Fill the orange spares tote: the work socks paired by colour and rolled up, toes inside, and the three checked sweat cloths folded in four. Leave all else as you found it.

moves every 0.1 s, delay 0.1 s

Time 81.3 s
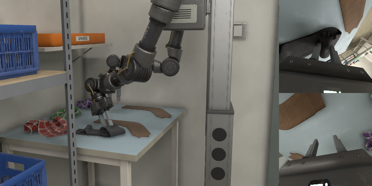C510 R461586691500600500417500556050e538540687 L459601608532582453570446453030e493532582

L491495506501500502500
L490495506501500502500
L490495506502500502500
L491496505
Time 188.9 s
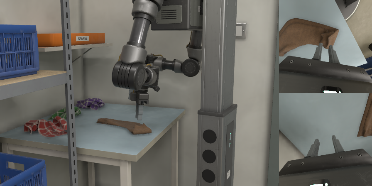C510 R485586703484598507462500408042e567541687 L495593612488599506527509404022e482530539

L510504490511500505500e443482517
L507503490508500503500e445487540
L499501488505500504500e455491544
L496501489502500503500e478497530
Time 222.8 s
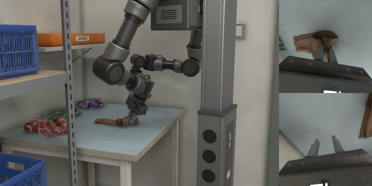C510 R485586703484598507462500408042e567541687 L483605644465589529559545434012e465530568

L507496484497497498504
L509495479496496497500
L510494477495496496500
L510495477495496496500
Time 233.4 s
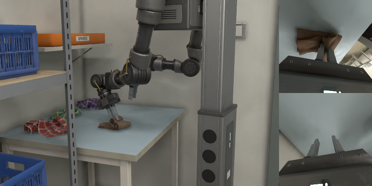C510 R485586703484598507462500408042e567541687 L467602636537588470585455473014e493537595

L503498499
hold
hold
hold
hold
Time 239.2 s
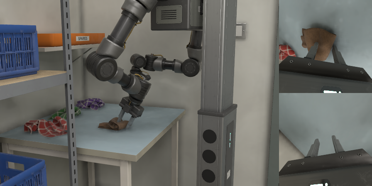C510 R485586703484598507462500408042e567541687 L475605630458588521573546450047e459526565

hold
hold
L498501501500499500497
L499501501500500500497
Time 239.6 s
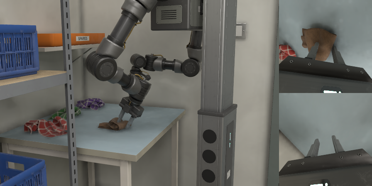C510 R485586703484598507462500408042e567541687 L475605631457588520573547450044e459526566

hold
L501500500501500500497
hold
L500500500500500500497
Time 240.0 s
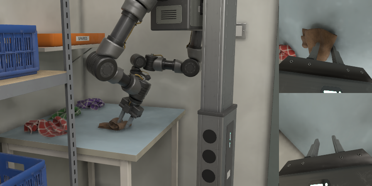C510 R485586703484598507462500408042e567541687 L475605631457588521573547450039e459526566

L500500500
L500500500500500500497
hold
L500500500500500500497
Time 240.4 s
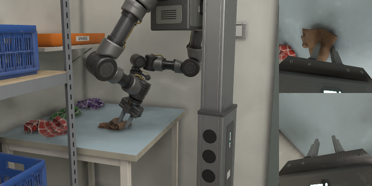C510 R485586703484598507462500408042e567541687 L475605631457588521573547450033e459526566

hold
L500500500500500500497
hold
L501500500500500500497
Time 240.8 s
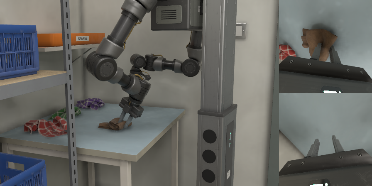C510 R485586703484598507462500408042e567541687 L474605631457588521573547450028e458526566

hold
L500501500500500500497
hold
L500500499500500500497
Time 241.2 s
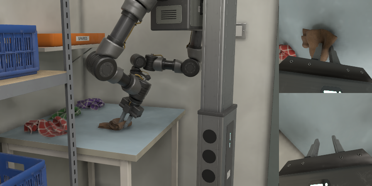C510 R485586703484598507462500408042e567541687 L475605631457588521573547450023e458526566

hold
L500500500499500500497
hold
L500501500500500499497
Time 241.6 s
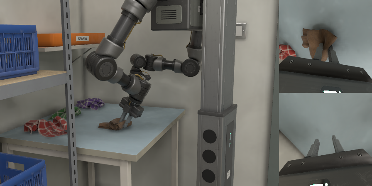C510 R485586703484598507462500408042e567541687 L475605631457588521573547450019e458526566

hold
L500501500500500500497
L500500500
L500500500500500500497
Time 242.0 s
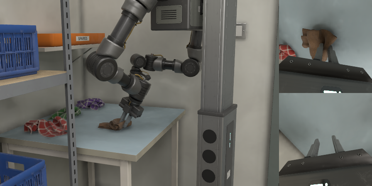C510 R485586703484598507462500408042e567541687 L475605631457588521573547450017e459526566

hold
L500501500500500500497
hold
L500501500500500500497
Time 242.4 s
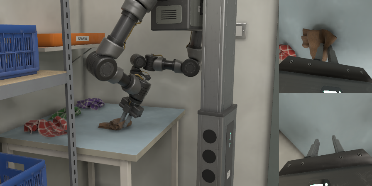C510 R485586703484598507462500408042e567541687 L475605631457588521573547450016e458526566

hold
L500501499500500500497
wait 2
L501498502497499496494
L500494502495498493500
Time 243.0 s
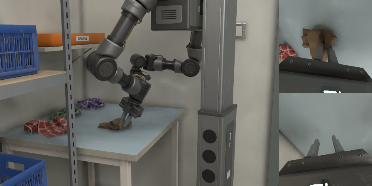C510 R485586703484598507462500408042e567541687 L475605631457588521573548450015e458526566

L498491502493498491500
L495489502492498491495
L493488501491498490500
L492486501490497488500
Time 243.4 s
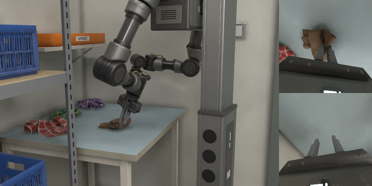C510 R485586703484598507462500408042e567541687 L474602632466593513578535449012e470531555

L490486501489496487500
L487488504488494486496
L484490506487494486500
L483491508487494486500
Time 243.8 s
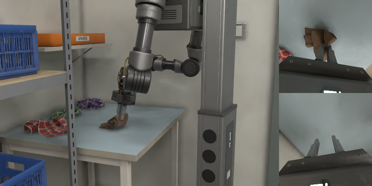C510 R485586703484598507462500408042e567541687 L470597632486599495586510450011e499540563

L482492509487494486500
L482496510489494486500
L482500509491494485500
L482503509492493485500
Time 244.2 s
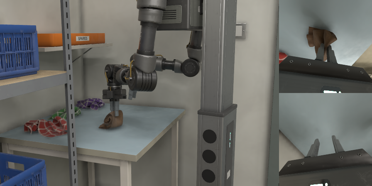C510 R485586703484598507462500408042e567541687 L464595636506598479589485457011e497540582

L482505508493493485500
L482507508494494487500
L483509508495495488500
L483511508496495491500
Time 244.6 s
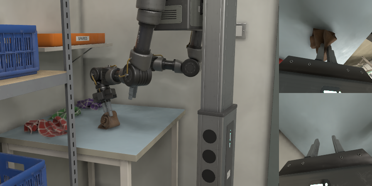C510 R485586703484598507462500408042e567541687 L457597639527592471587464467011e490536597

L484512508498496493500
L486510506499497495500
L490508504499498497500
L493505502499499498500
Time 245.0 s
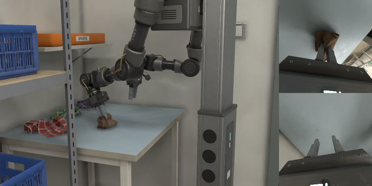C510 R485586703484598507462500408042e567541687 L451601641538588470585454473011e483531606

L496504501
hold
hold
hold
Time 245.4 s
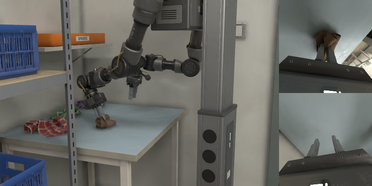C510 R485586703484598507462500408042e567541687 L449602642539587470584453473011e481530607

L500501500
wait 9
L503499499500499500523
L505498498
L505499498
L503500499
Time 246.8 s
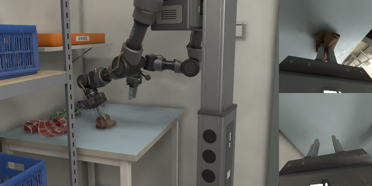C510 R485586703484598507462500408042e567541687 L450602642539587470584453474013e482531607

hold
L501499500
hold
hold
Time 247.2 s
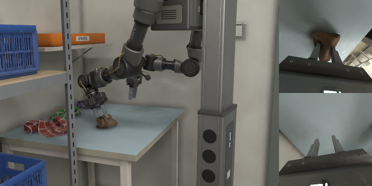C510 R485586703484598507462500408042e567541687 L451602642539587470584453474034e483531606

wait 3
L498499500500500501500
L495498501
L492496502501500503500
L490494503501500504500
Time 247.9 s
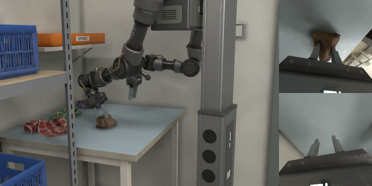C510 R485586703484598507462500408042e567541687 L450601642538587470585454474034e482531606

L489493503501500504500
L489493503501500504500
L491494503501500503500
L493496502501500502500
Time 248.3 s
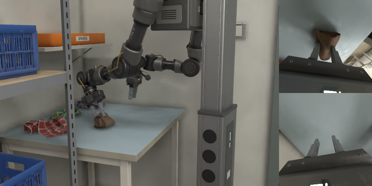C510 R485586703484598507462500408042e567541687 L446599643534589471587458473034e481531606

L495497502501500501500
hold
L499499500500500501500
hold
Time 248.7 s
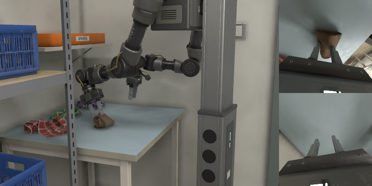C510 R485586703484598507462500408042e567541687 L444597644532591472588460473034e480531606

hold
hold
hold
L500497500502501503500
L501493500504501507500
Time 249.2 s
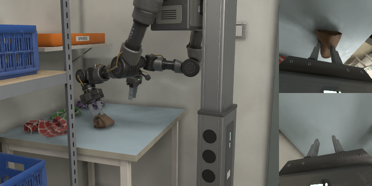C510 R485586703484598507462500408042e567541687 L444597643530591472588462472034e481531605

L502487499506501512500
L504484498507502515500
L508485495507503517500
L513488493507504516500
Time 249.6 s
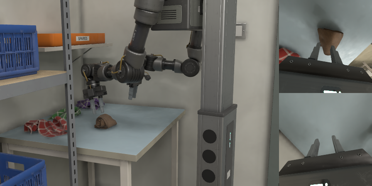C510 R485586703484598507462500408042e567541687 L445592643515597479592479468034e485535597

L514492493506504514500
L512495494504503510500
L509497496503502506500
L506498498502501503500
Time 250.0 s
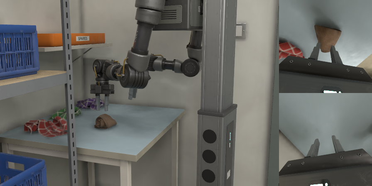C510 R485586703484598507462500408042e567541687 L450589640496599486593498463034e491539581

L502499499501501502500
L501500500
hold
hold
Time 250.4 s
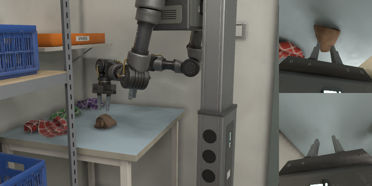C510 R485586703484598507462500408042e567541687 L451589640495599487592500462034e491539579

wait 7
L500503499501499500540
L501505497501498499540
L502507496502498499540
L502506496502498499540
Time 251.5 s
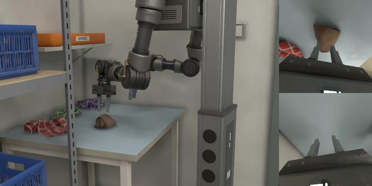C510 R485586703484598507462500408042e567541687 L451590640496599488593500464034e492539579

L501505497502498500540
L500503499501499500540
L501501500500500500540
L501500500500500500540
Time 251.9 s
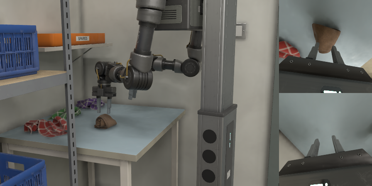C510 R485586703484598507462500408042e567541687 L452592639496599490594500465056e494540578

L500500500500500500540
L500500499500500500534
hold
hold
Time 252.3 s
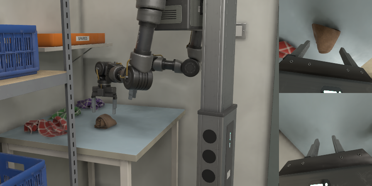C510 R485586703484598507462500408042e567541687 L452592639496599490594500465104e494540578

hold
L500505500
L500511500
L501519500501499499500
L500523499
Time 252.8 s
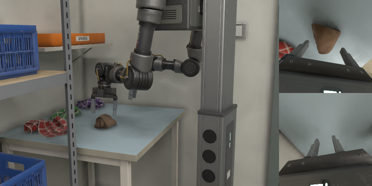C510 R485586703484598507462500408042e567541687 L452595639496599490594500465104e495540579

L500527499501499500500
L500526500501499500500
L501521500
L500516499
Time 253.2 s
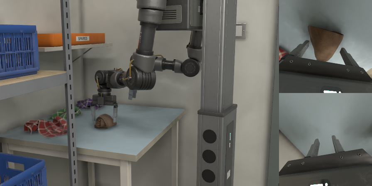C510 R485586703484598507462500408042e567541687 L452605638497600492594500467104e498540581

L500510500
L500506500
hold
hold
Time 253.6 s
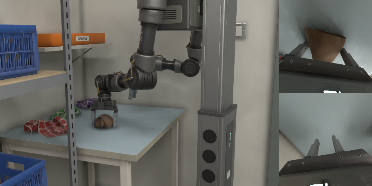C510 R485586703484598507462500408042e567541687 L452608638497600492594500467104e499540582

L500500500
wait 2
L500500500500500500496
hold
L500500500500500500496
hold
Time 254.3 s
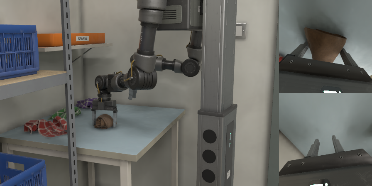C510 R485586703484598507462500408042e567541687 L452609638497600492594500467100e499540582

L500500500500500500496
hold
L500500500500500500496
hold
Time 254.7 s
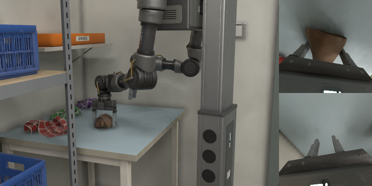C510 R485586703484598507462500408042e567541687 L452609638497600492594500467089e499540582

L500500500500500500496
hold
L500500500500500500496
hold
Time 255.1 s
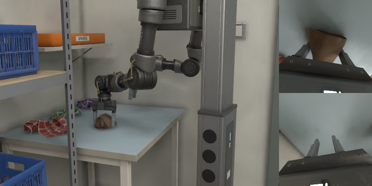C510 R485586703484598507462500408042e567541687 L452609638497600492594500467081e499540582

L500500500500500500496
hold
L500499500500500500496
hold
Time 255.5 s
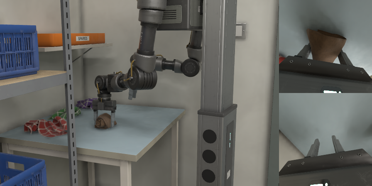C510 R485586703484598507462500408042e567541687 L452609638497600492594500467074e499540582

L500500500500500500496
hold
L501500500500500500496
hold
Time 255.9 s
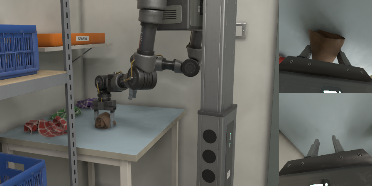C510 R485586703484598507462500408042e567541687 L452609638497600492594500467066e499540582

L500500500500500500496
hold
L500500500
hold
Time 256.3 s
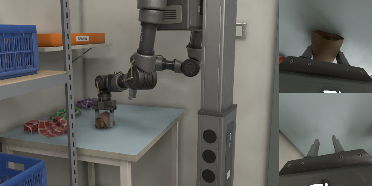C510 R485586703484598507462500408042e567541687 L452608638497600492594500467062e499540582

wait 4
L500500500500500500497
L500500500500500500508
hold
L500500500500500500508
hold
hold
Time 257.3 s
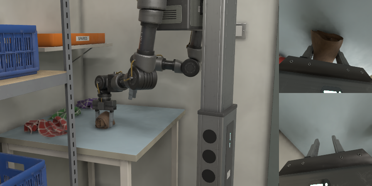C510 R485586703484598507462500408042e567541687 L452609638497600492594500467059e499540582

L500500500500500500497
hold
L500500500500500500497
hold
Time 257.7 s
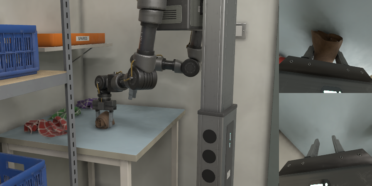C510 R485586703484598507462500408042e567541687 L452609638497600492594500467053e499540582

L500500500500500500497
hold
L500500500500500500497
hold
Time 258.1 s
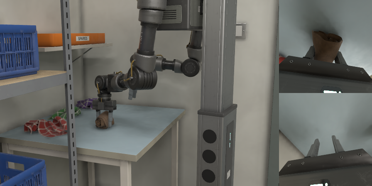C510 R485586703484598507462500408042e567541687 L452609638498600492594500467048e499540582

L500500500500500500497
hold
L500500500500500500497
hold
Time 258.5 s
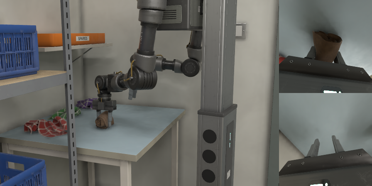C510 R485586703484598507462500408042e567541687 L452608638498600492594500467043e499540582

L500500500500500500497
hold
L500500500500500500497
hold
